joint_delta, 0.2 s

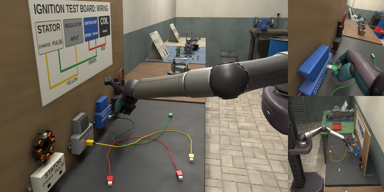R joints -44 90 -74 71 46 37 96, 733 -27 71, 50 -4 -86, 2 -100 5, 4, tips 15 34 124, 15 61 125, 7 45 63, -10 44 56, -22 42 51. Torso joints 697. Base. Camera 384 954 515, 21 -92 -32, -98 -22 0

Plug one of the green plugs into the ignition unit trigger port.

R501501499497500499501496t503514495i503484494m500500500r500500500l501500500 B500500500
